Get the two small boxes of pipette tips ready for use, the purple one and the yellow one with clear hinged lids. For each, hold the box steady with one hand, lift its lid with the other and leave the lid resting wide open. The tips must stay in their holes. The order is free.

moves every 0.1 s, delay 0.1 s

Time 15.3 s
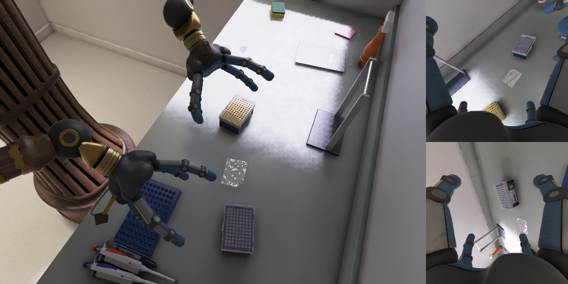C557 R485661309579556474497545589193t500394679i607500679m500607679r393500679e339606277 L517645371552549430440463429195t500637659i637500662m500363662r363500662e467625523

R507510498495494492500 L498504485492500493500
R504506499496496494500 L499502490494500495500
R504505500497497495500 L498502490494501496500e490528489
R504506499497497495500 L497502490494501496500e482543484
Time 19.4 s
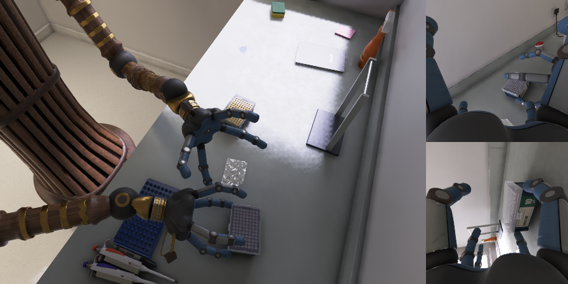C557 R517683305598519490494569572153t500416682i588494681m494588681r424500682e347649293 L517654333559502419427459446195t500637659i637500662m500363662r363500662e414692466

R499501502t500501500i486507501m507486501r501500500 L500504490e499497487
R499503501t500490497i504505497m505504497r482500496 L501504491e500496488
R498504501t500492497i503505497m506503497r483500497 L501504491e500496489
R498503502i502506497m507502497 L501505490e501495489
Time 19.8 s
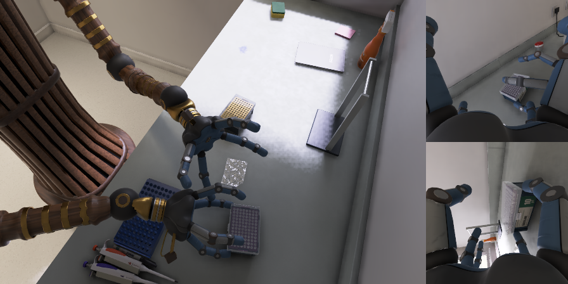C557 R517684305598519490494569572157t500413680i589494680m494590680r419500681e347650294 L517656328559502419427459446195t500637659i637500662m500363662r363500662e413691461

R499503502t500505499i501507499m507500499r499500499 L502506490e502495490
R499503501t500502500i497504500m503497500r501500499 L502506491e502495490
R499503501t500503500i495501501m501495501 L502506492e502495491
R499503501i495500501m499495501r502500500 L501506492e503495492
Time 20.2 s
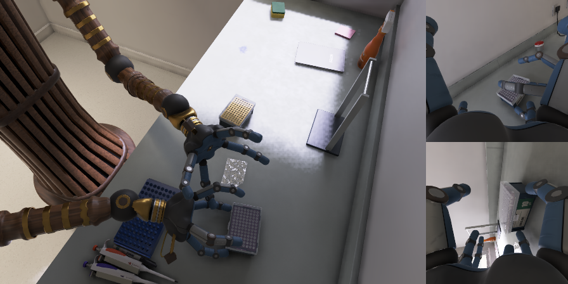C557 R516686305598519490494569572155t500414679i589500678m501589678r414500679e346652295 L518659323559502419426459446195t500637659i637500662m500363662r363500662e412689457

R499502502t500508500i488500501m499488501r510500501 L502506493e503495492
R498502502t500516500i476500500m500476500r523500500 L502506493e503495492
R498502501t500519500i473500499m500473499r527500499 L502506493e502495491
R499502501t500519498i473500496m500473496r527500496 L502506494e501496491
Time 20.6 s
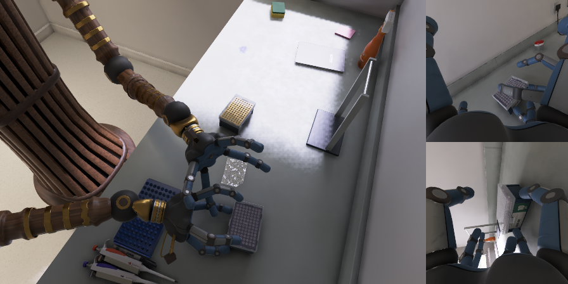C557 R516688305598519490494569572124t500427679i571500679m500570679r429500679e346654295 L519662319559502419427459446195t500637659i637500662m500363662r363500662e413688454

R499502501t500491500i513500500m500513500r487500500 L501506495e501496492
R499502502i522500501m500522501 L501506496e500496492
R499502501i521500501m500521501 L501504497e500496493
R499502501i507500500 L500504497e500496493
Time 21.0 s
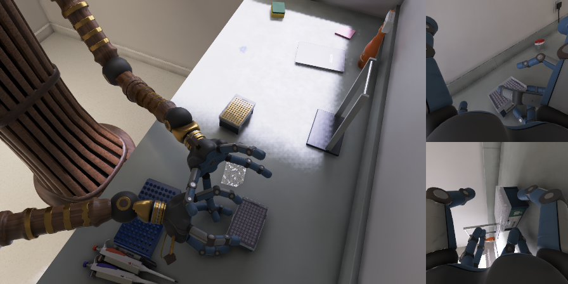C557 R516690305598519490494569572132t500423679i575500679m500575679r425500679e346655296 L520665316559502419427459446195t500637659i637500662m500363662r363500662e412687451

L501503499e500497494
R499500502 L500502499e500497495
Ri501501500 L500501500e500497495
Le501498496
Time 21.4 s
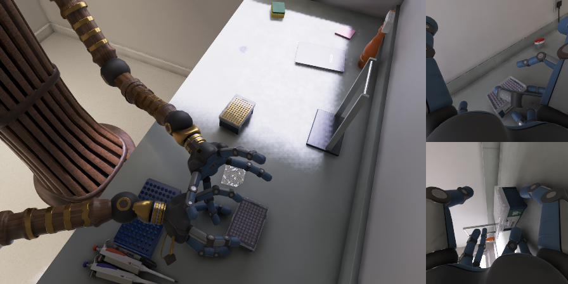C557 R516690305598519490494569572137t500421679i578499679m499578679r421500679e345656297 L521667315559502419427459446195t500637659i637500662m500363662r363500662e411686449

Ri502501500m501502500
R500500502i502502500m502502500
hold
R499499502t500498500i505502499m502504500r498500500 L499498501
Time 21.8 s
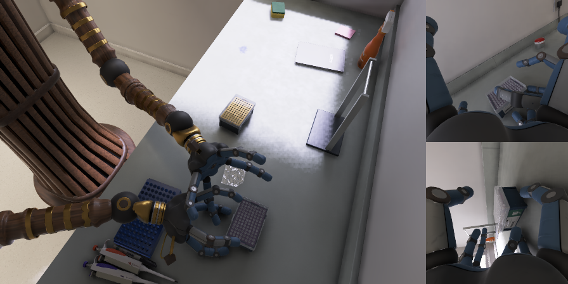C557 R516690305598519490494569572137t500421679i578499679m499578679r421500679e346656297 L521667315559502419427459446195t500637659i637500662m500363662r363500662e411686449

R499495503500501499500m502505500 L499493502499501500500
R499491504500502499500t500498500i506502499m502506500r498500500 L498487505499503500500
R499489505499504500500t500497500i506501500m500505500r496500500 L498485509500504500500
R499489507499505500500i502500500m499501500r497500500 L498487512500505500500
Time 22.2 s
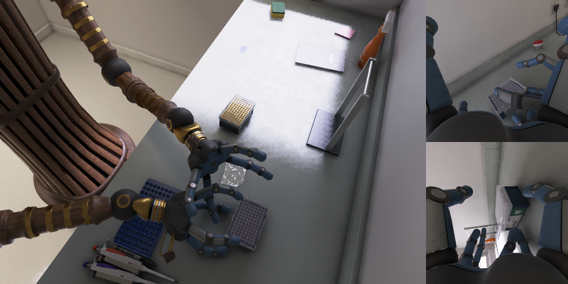C557 R515688305597519488496569572144t500419679i583501678m501583679r420500679e345655296 L520664316557502418425459448195t500637659i637500662m500363662r363500662e412686450

R499492510500506500500t500495500i503499500m499503500r495500500 L499489514500507500500
R499495510500508500500t500498500i500499500m499501500r498500500 L501490515500508500500
R500496511500508500500t500495500i504499500m500505500r494500500 L502492513500508500500
R501496511500508500500t500498500i501500500m500502500r498500500 L502494512500509500500
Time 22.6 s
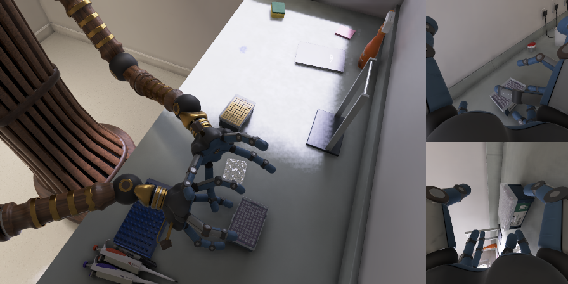C557 R515686309596519478503569572150t500415679i586500678m500585679r415500679e348656297 L520660321548502413421459455195t500637659i637500662m500363662r363500662e417686457

R501496509500508499500t500494500i506500500m500506500r494500500 L503495511500509500500
R501497509499508499500t500499500i501500500m500501500r499500500 L505497510500508500500
R502497509499507500500t500494500i506500500m500506500r494500500 L505497507500507500500
R502496507500506500500t500499500i501500500m500501500r498500500 L505497506500507500500
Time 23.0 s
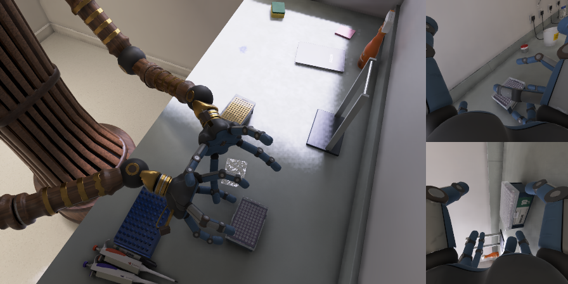C557 R516684312592519466512570571159t500411679i589500679m500589679r411500679e352660302 L522658325538502407416459465195t500637659i637500662m500363662r363500662e425684463

R502497506500505500500t500494500i507500500m500506500r493500500 L504498505500505500500
R502497504500504500500t500499500i502500500m500502500r498500500e512498506 L503498504500504500500
R502496503t500494500i506500500m500507500r494500500 L502497502
R502496501500502500500t500498500i501500500m500502500r499500500 L503498502500501500500
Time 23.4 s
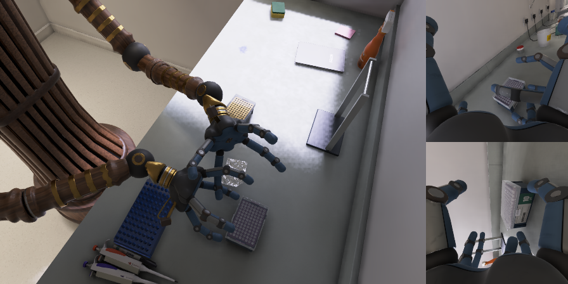C557 R517683313590519460516569570168t500406679i594500679m500594679r406500679e356660305 L524658326531502405413459471195t500637659i637500662m500363662r363500662e429681465

R503497500t500494500i506500500m500506500r494500500 L502499500500501500500
R504497499t500494500i507500500m500506500r494500500 L504497500
R506498498i506500500 L506498498
R509498498 L507499497
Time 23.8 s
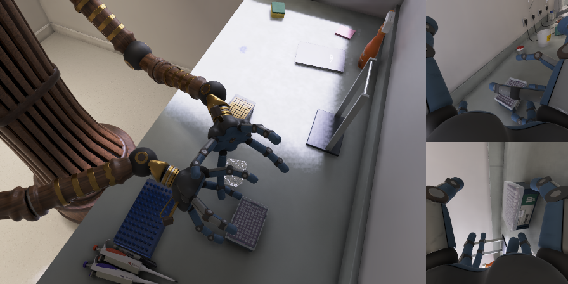C557 R519682313589519459517569570184t500398679i602500679m500602679r399500679e358659306 L526657326530502405413459472195t500637659i637500662m500363662r363500662e431679465

R510499497 L508499497
R510499496t500503500i497500500m500498500r502500500 L510499498
R509499496t500505500i496500501 L508499498
R506499498t500509501i490500502m500491502r509500502 L504500498
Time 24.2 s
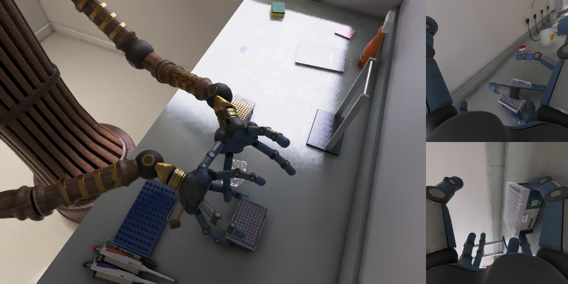C557 R523683311589519459517569570185t500398679i602500679m500602679r398500679e362658307 L530658324530502405413459472195t500637659i637500662m500363662r363500662e434676463

R502500500t500499500i499500500m500500499r500500499
Rt500502501i493500501m500493501r507500501 L499498501
Rt500496499i504500499m500503499r497500499
Rr497500499
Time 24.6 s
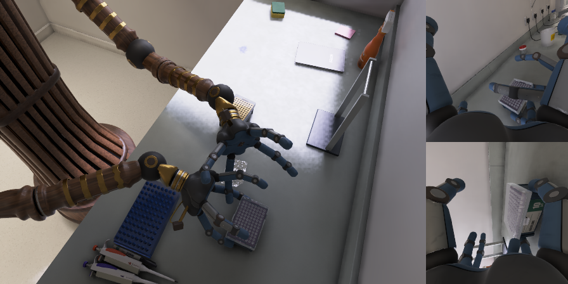C557 R525683310589519459517569570174t500403680i596500680m500597680r404500680e363657307 L531658323530502405413459472195t500637659i637500662m500363662r363500662e435675462

Ri505500499m500504499
Rm500502499
Rt500503500i498500500m500498500r502500500
Rt500505501i497500501m500497501r504500501
R499500501t500509501i489500502m500489502r511500502
R500501501t500502500i497500500m500497500r503500500
